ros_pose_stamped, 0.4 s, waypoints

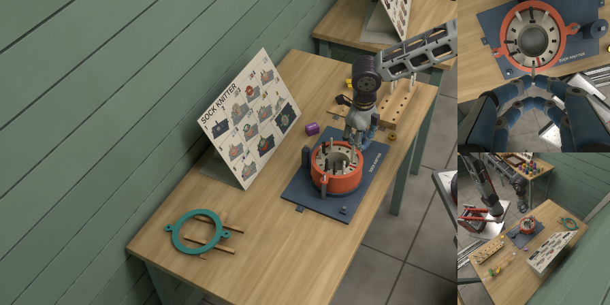R 677 -92 226, 0 0 -100, -78 -63 0, 0, tips 19 -8 145, 18 7 145, -18 5 145, -18 -5 145. Camera 1029 940 1335, 2 -69 -72, -99 8 -10
pose: {position: {x: 0.6766, y: -0.0921, z: 0.2265}, orientation: {x: -0.902, y: 0.431, z: 0.002, w: 0.002}}
gripper: {position: 0.0000}
thumb: {thumb_x: 0.0185, thumb_y: -0.0081, thumb_z: 0.1453}
index: {index_x: 0.0184, index_y: 0.0074, index_z: 0.1454}
middle: {middle_x: -0.0184, middle_y: 0.0048, middle_z: 0.1451}
ring: {ring_x: -0.0184, ring_y: -0.0048, ring_z: 0.1450}

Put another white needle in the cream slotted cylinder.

pose: {position: {x: 0.6772, y: -0.0937, z: 0.1897}, orientation: {x: -0.902, y: 0.431, z: 0.001, w: 0.002}}
gripper: {position: 0.0001}
thumb: {thumb_x: 0.0185, thumb_y: 0.0140, thumb_z: 0.1324}
index: {index_x: 0.0184, index_y: -0.0242, index_z: 0.1252}
middle: {middle_x: -0.0184, middle_y: -0.0257, middle_z: 0.1249}
ring: {ring_x: -0.0184, ring_y: 0.0246, ring_z: 0.1248}
